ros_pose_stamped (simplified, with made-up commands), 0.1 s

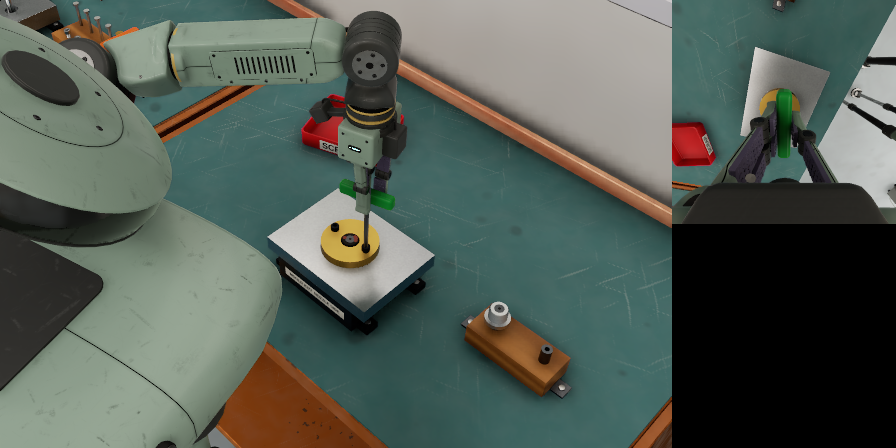R 586 -59 197, -1 0 -100, -100 -3 1, 14. Base. Camera -151 -450 1006, 60 36 -72, 51 -86 -1
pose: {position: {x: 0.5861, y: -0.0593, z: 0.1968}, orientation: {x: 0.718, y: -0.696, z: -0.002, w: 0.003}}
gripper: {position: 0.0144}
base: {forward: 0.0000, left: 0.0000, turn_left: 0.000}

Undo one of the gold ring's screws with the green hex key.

pose: {position: {x: 0.5856, y: -0.0596, z: 0.2045}, orientation: {x: 0.695, y: -0.719, z: -0.002, w: 0.003}}
gripper: {position: 0.0000}
base: {forward: 0.0001, left: 0.0000, turn_left: 0.000}
